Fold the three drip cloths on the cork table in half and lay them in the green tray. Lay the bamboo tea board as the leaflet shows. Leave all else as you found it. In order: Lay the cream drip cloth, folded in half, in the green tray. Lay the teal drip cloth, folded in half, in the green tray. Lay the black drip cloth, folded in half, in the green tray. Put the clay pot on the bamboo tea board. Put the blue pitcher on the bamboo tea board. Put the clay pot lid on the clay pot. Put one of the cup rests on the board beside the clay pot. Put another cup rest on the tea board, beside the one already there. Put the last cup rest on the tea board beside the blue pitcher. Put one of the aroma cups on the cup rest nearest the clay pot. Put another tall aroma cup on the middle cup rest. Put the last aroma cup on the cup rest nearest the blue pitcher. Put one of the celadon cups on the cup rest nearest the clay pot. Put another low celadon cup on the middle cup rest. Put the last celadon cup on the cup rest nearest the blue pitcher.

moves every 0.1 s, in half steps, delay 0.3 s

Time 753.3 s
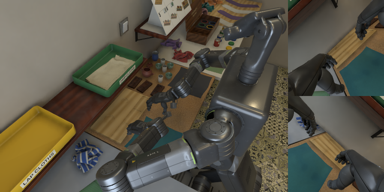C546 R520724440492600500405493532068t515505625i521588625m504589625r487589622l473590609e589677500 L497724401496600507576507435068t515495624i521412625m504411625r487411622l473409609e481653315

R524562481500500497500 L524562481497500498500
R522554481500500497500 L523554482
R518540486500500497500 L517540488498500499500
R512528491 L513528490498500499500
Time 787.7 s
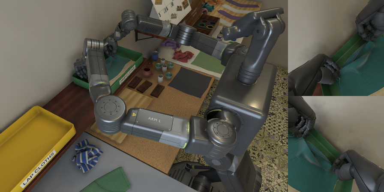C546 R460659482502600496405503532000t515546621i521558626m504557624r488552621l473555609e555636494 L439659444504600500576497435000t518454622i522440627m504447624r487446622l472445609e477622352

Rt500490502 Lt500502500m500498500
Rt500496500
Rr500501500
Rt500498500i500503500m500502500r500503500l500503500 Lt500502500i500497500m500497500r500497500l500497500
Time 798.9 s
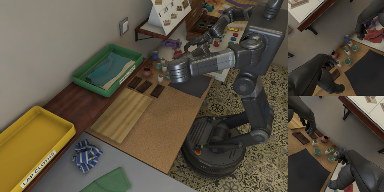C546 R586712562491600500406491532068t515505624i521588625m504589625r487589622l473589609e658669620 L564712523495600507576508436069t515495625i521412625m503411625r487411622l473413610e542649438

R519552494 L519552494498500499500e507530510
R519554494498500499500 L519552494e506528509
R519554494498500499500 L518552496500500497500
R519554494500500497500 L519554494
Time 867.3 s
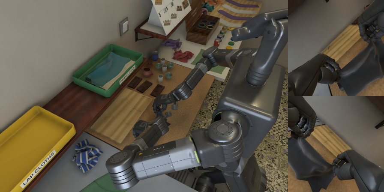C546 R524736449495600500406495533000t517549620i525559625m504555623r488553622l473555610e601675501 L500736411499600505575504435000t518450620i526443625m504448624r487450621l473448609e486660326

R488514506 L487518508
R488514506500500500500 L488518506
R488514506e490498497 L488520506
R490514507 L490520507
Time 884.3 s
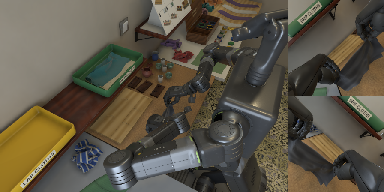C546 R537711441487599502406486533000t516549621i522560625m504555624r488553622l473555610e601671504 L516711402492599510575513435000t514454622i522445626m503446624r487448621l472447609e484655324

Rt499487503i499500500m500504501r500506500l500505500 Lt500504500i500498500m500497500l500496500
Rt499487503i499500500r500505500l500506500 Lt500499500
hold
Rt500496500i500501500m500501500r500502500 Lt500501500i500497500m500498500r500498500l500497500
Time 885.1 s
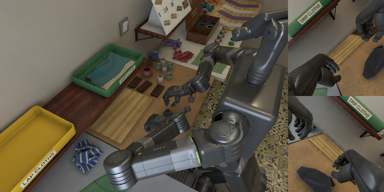C546 R537711442486599502406486533011t515533625i521559626m504560625r488560622l473562610e601670504 L516711402492599510575513435013t515467625i521439625m504439625r487439621l472437609e484655324

L501498498
Rt500498500i500502500m500502500r500502500l500501500 Lt500501500i500498500m500498500r500498500l500498500
R498496499500500503500t500496500i500503500m500504500r500503500l500503500 Lt500503500i500496500m500497500r500496500l500497500
L500498500r500497500
R500498497500500503500
R501498498 L500498500502500501500
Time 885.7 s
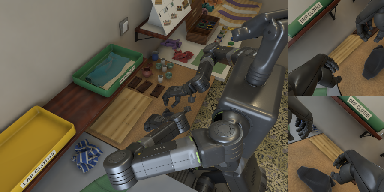C546 R537711442486599502406486533018t515530624i521564626m504563625r488564622l473566610e601670504 L516711402492599510575513435018t515470625i521437626m504436625r487436621l472434609e484655324

hold
hold
hold
B498497500
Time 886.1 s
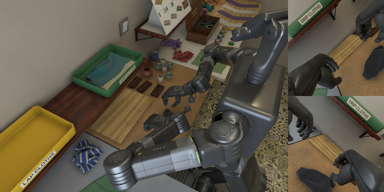C546 R536710441485599503407485533024t515527625i521566626m504566625r488566622l472568610e601671504 L516711403491599511575514435023t515472625i521434626m504434625r487434621l472432609e484655324

B493488500
B485475500
B477463500
B471454500
B468448500
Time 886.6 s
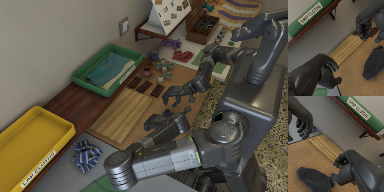C546 R537710442485599503407485533024t515527625i521566626m504566625r488566622l472568610e603671505 L516711403492599511575514435024t515472625i521434626m504434625r487434621l472432609e486655325

B468447500
B470451500
B474459500
B481470500
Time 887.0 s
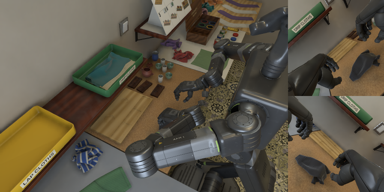C546 R557710452485599503407485533024t515527625i521566626m504566625r488566622l472568610e622671515 L536711413491599511575514435024t515472625i521434626m504434625r487434621l472432609e504655336

B490483500
hold
hold
hold
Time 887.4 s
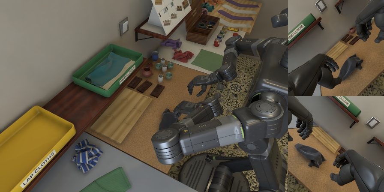C546 R575710462484599502407484533024t515527625i521566626m504566625r488566622l472568610e638671524 L554711423491599511575514435024t515472625i521434626m504434625r487434621l472432609e522655344

hold
hold
hold
hold
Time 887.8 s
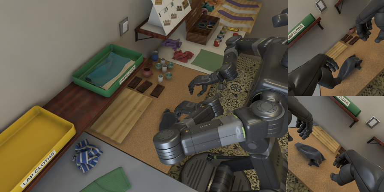C546 R575710462485599503407485533024t515527625i521566626m504566625r488566622l472568610e640671525 L554711423491599511575514435024t515472625i521434626m504434625r487434621l472432609e523655345

hold
hold
R498500509t500501500i500499500m500499500r500499500l500499500 L499506504t500499500i500502500m500501500r500501500l500501500
R497504520500500497500i500500499r500500499l500500499 L500514510498500499500i500501500
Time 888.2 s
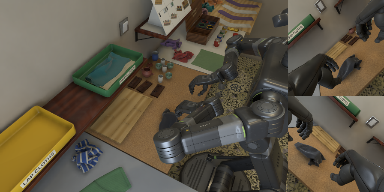C546 R576710463485599503407485533024t515527625i521566626m504566625r488566622l472568610e640671525 L555711424491599511575514435024t515472625i521434626m504434625r487434621l472432609e523655345

R495508536498502496500r500500499 L500526517498498499500
R494510545498502496500t500499500i500501500m500501500r500501500l500501500 L500532523498498496500m500499500l500499500
R493512550498502496500t500499500m500501500 L498538526498498496500m500499500r500499500
R491514548498502496500i500501501r500501501l500501500 L498538526498498496500t500501500
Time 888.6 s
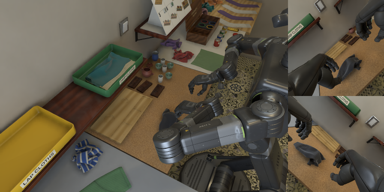C546 R575711464486599503407485533023t515528625i521565626m504566625r488566622l472568609e642670526 L555712425492599511575513435022t515472625i521435626m504435625r487434621l472432609e524656346

R489514544498502496500i500501500m500501500r500501500l500501500 L498538523498498499500e504518528
R488516543498504496500t500499500m500501500r500501500 L500538523498498499500i500499500e504516531
R488516543499502494500l500501500 L500538523497498498500
R485516544499502494500t500498500i500501500m500501500r500501500l500501500 L499538524498498496500m500499500
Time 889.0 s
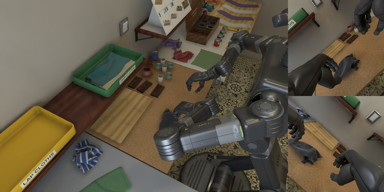C546 R574713474489599501407489534024t515527625i521566626m504566625r488567622l472569609e649665529 L554720429494599509576511436022t515472625i521435626m504434625r487434621l472432609e524660350

R483518542498502496500r500501500 L500538523498498496500
R483518540498504496500i500502500m500501500r500502500l500501500 L500538523r500499500l500499500
R481518538498502496500i500501500m500501500r500501500l500501500 L502538521498498499500t500501500
R480518537498502496500t501499500i500502500m500502500r500501500l500502500 L502540521498496499500
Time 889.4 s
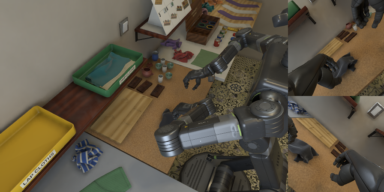C546 R571717482492600501407493536026t514526625i521567625m504567625r487568622l472570609e652662531 L554727434495600507577508437024t515472625i521434626m504434625r487434621l472432609e525664356

R478520539i500501500e498490503 L502540524500498497500e510518527
R478524539t500498500i500501500r500501500 L504540525
R476526539t500499500r500501500 L504540525500500500500
R474526535t500498500i500501500m500501500r500502500l500501500 L503540522
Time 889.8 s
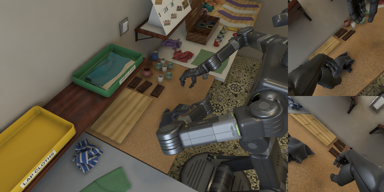C546 R568721490495600499407496537029t515525625i521569625m504569625r487569622l472571609e654661531 L554735439497600505578506438025t515473625i521434626m504433625r487433621l472431609e528669360

R476522529500500500500t500499500 L504540518
R479520522 L503540512
R484514511 L502540504e510516510
R489508504 L500534500
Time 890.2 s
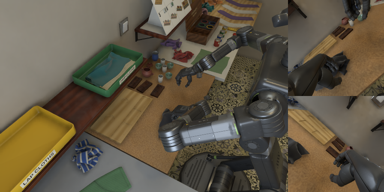C546 R563726498496600499407497538031t515523625i521570625m504570626r487571622l472572609e653660532 L555744444498600505579505438025t515473625i521434626m504433625r487433621l472431609e530673366

R494504501 L500526497
L500518497
L500510497
hold
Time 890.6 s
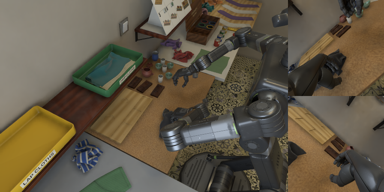C546 R559730502496600498407497538033t515523624i521571625m504571626r487572622l472573609e651661531 L555752446497600505579505438025t515473625i521434626m504433625r487433621l472431609e533676368

Lt501500500
hold
hold
Lt502499500
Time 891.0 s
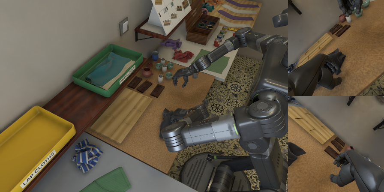C546 R559730502496600499407497538033t515523624i521571625m504571626r487572622l472573609e651662531 L555753446498600505579505438025t514473625i521434626m504433625r487433621l472431609e533677368

hold
R497500500
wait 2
R498498499 Lt502499500m499499501
hold
Lt503499500
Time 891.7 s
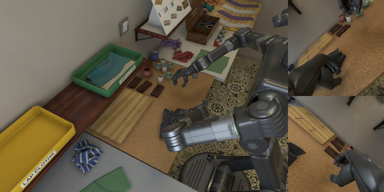C546 R559730502496600499407497538033t515523624i521571625m504571626r487572622l472573609e650662531 L555753446498600505579505438025t514474624i521434626m504433625r487433621l472431609e533677368

hold
Lt502497499i500502499m501500500r500505500l500505500
Lt502492499i500505499m501502500r500507500l500507500
L498510499t502484496i499508498m500504499
Lt503473491i499513496m500507498
L494510501t504473490
Lt503478490i500511496m500508498r500501500l501501500
L501504496t501491497i500507498m500505500r500502500l500502500
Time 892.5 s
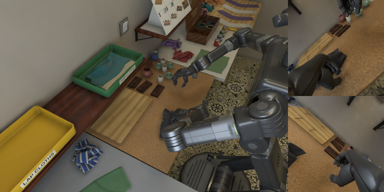C546 R559730502496600499407497538033t515523624i521571625m504571626r487572622l472573609e650662531 L556753446498600505579505438021t514473624i521438624m504434625r487439621l472437609e533677368

L501504496t499514507i500496503m500494503r500500501l501500500
Lt500507504i500498501m500497502r500502500l500502500
Lt500511505i500496502m500498503r500501500l500501500
L497506498t500503502i500500502m500501503r500502500l500503500
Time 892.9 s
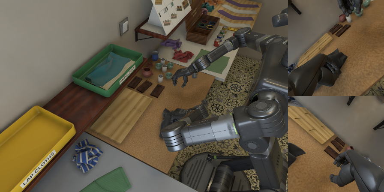C546 R559730502496600499407497538033t515523624i521571625m504571626r487572622l472573609e650662531 L555754447497600506579506438000t516451618i521444623m504442622r487441621l472439609e533677368

L496506499m500501502
Lt500498501i500502501m500502501r500505500l500505500
Lt500497500i500504500m500503501r500505500l500505500
L497508498t500496500m500503501r500506500l500505500
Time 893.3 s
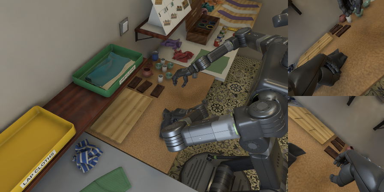C546 R559730502496600499407497538033t515523624i521571625m504571626r487572622l472573609e650662531 L555754447497600506579506439003t515461623i521444624m504442624r487442622l472440609e533677368

Lt500494500i500505500m500504501r500506500l500506500
L498510496i500504499m500499500r500506500l500505500
Lt500492499i500504499
Lt501486495i500505498m500503499
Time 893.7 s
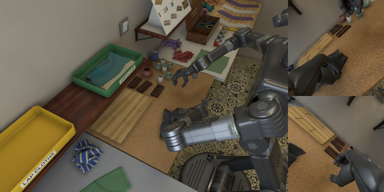C546 R559730502496600499407497538033t515523624i521571625m504571626r487572622l472573609e650662531 L554753447497600506579506438000t515461625i521448625m504445625r487447622l472446609e533677368

Lt503474488i499512495m500507498
Lt505463480i498519491m501511496
Lt505465479i498519490
Lt507467481
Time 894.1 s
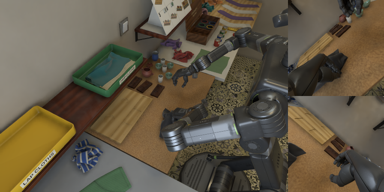C546 R559730502496600499407497538033t515523624i521571625m504571626r487572622l472573609e650662531 L554753447498600506579505438000t515459626i521450625m504445625r487453622l472451609e533677368

hold
Lt507469482
L496504495
L496500495
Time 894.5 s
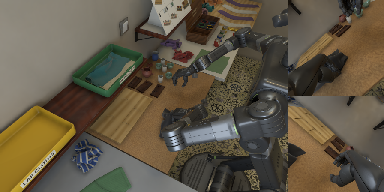C546 R559730502496600499407497538033t515523624i521571625m504571626r487572622l472573609e650662531 L554754447498600506579505438000t513453623i521451625m505449624r487453622l472451609e533677368

L496494495i498519491
L498486493
L498482493
L499480492
L499480492e492486497
L499480492e491484496
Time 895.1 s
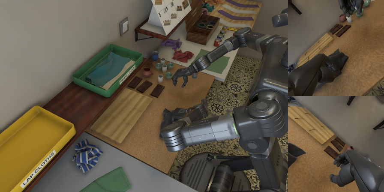C546 R559730502496600499407497538033t515523624i521571625m504571626r487572622l472573609e650662531 L554753447497600505579505438000t513452623i521450626m505449625r487453622l472451609e533677368

L500482490
L498484489
L498484489t505478489i498514493m500506497r500496500l500496500
L498486489t503485493i499510496m499503499
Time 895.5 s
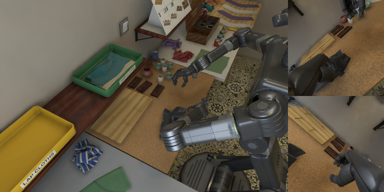C546 R559730502496600499407497538033t515523624i521571625m504571626r487572622l472573609e650662531 L554749446497600505579505439000t513452623i522450626m505449625r487453622l472451609e531674367

L500490490t502491496i500506498m499501500
L499492492t501499498i500502499m499499500
Lt500502500i499500500m499498501
Lt500500499i499501500
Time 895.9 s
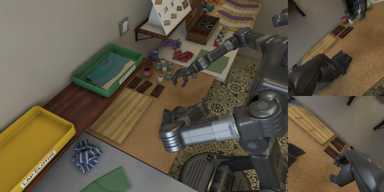C546 R559730502496600499407497538033t515523624i521571625m504571626r487572622l472573609e650662531 L553746444497600505579505439000t513453623i522450626m504449625r487451622l472448609e530673365

Lm500499501
hold
hold
R496498489 L497492490t501499499i501499500r500499500
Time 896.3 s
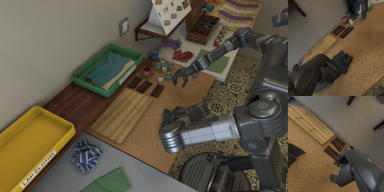C546 R559730502496600499407497538033t515523624i521571625m504571626r487572622l472573609e650662531 L553745443497600505579505439000t513456623i523448626m503447626r487450622l472447609e530673364

R487500480 L494486481t501502500i501497501m500499500r500498500l500498500
R478504469 L488478469t501507501i500494501m500496500r500494500l500495500
R473508462 L484474461t501506501i500494501m500498500r500496500l500496500e486476462
R471508456 L481474456t501509501i500490501m501494500r500493500l500494500e485472456
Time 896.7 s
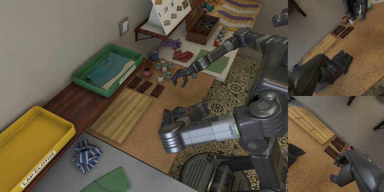C546 R558731501496600499407497538033t515523624i521571625m504571626r487572622l472573609e650662531 L553745442497600505579505439000t512457623i523450625m503447626r487449622l472447609e530672364

R469510454 L483476452t501502501i500494500m501499500r500498500l500498500e488472453
R470510457 L482478454t501505500i500490500m500495500r500494500l500494500e490474450
R470512457 L480478453t501500500i500494499m500499500r500499500l500498500e492474447
R468512459 L480480453t501505500i499493499m500494500r500494500l500494500e495474444
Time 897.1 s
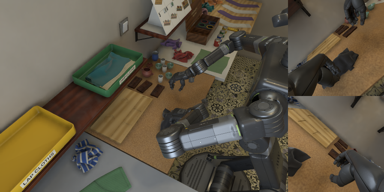C546 R553732494496600499407497538033t515523624i521571625m504571626r487572622l472573609e643666528 L550740435497600505579505439006t514465624i522446627m504442626r487443622l472441609e527668357

R467514458 L482480451t501500501i499498499m500499500r500499500l500499500e498472443
R468516459 L480484453t500506500i499494499m500495499r500494500l500494500
R470518460 L479488454t500502500i500498499m500499499r500498500l500498500
R474520461e462516474 L480492457t500506500i500494500m500495500r500494500l500494500
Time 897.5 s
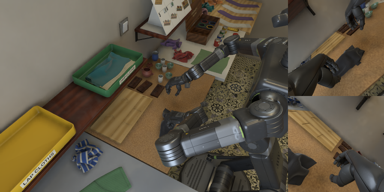C546 R546735486496600499407497538033t515523624i521571625m504571626r487572622l472573609e635670524 L546736426497600505579505438015t515468624i521439626m504438626r487438622l472436609e526663346

R478522463 L480494460t500502500i500498500m500498500r500498500l500498500
R479526464 L479496462t500505500i500495500m500495500r500495500l500495500
R481530466 L480498463t500502500i500498500m500498500r500498500l500498500
R484530471 L484498468t500504500i500496500m500496500r500497500l500497500
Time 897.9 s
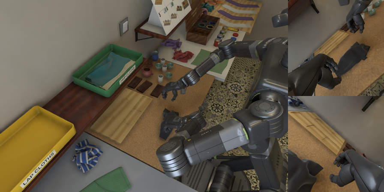C546 R540739478496600499407497538033t515523625i521571625m504571626r487572622l472573609e627674519 L541734417497600505579505439023t515472624i521434625m504434625r487433622l472431610e527659336

R488530476 L488498473r500498500l500498500e506482472
R490522483 L492498481
R494516488 L494498488
R499508494
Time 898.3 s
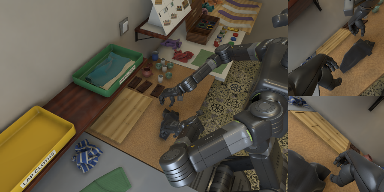C546 R536745472496600499407497538033t515523625i521571625m504571626r487572622l472573609e622678513 L537734410498600505579505438030t515476624i521430625m504431625r487430622l472428610e529655327

hold
hold
hold
hold
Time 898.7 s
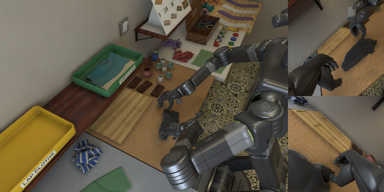C546 R535749470496600499407497538033t515523625i521571625m504571626r487572622l472573609e620681510 L536734408498600505579505439033t515477624i521429625m504429625r487429622l472427610e530653324

hold
R503496502 L502498501
hold
hold
R502498501
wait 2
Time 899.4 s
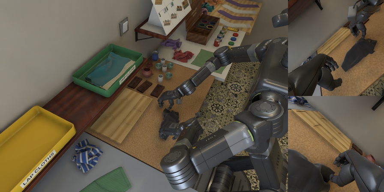C546 R535748470496600499407497538033t515523625i521571625m504571626r487572622l472573609e620681510 L536734408498600505579505439033t515477624i521429625m504429625r487429622l472427610e529653324

R502502501
R501504498
R502508497
R501510496
R502512497
R502514497
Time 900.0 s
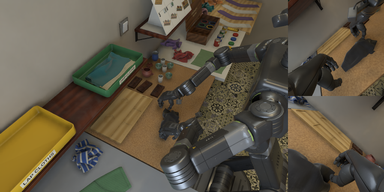C546 R535749470496600499407497538033t515523624i521571625m504571626r487572622l472573609e620681510 L536734408497600505579505439033t515477624i521429625m504429625r487429622l472427610e530653324

R504514498
R504512498
R504510498
R504508498
